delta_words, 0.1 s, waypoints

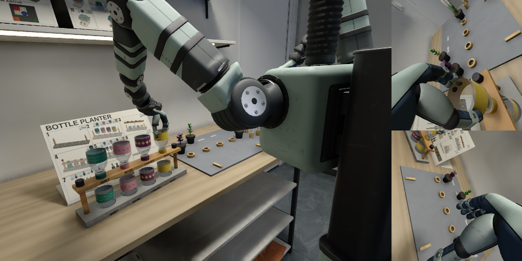R 371 85 903, 0 100 1, -96 -1 28, 81, tips 13 -10 103, 18 89 104, 3 90 105, -11 90 102. L -150 219 752, -2 100 1, -41 0 -91, 49, tips 18 -8 104, 20 -69 105, 5 -69 105, -9 -36 47. Base. Camera 1218, -2 28 96, 100 5 0

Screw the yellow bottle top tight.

R near 1 L right 1 ccw 4 close 14t491484498i500510500m501508498r501501501 B500500500
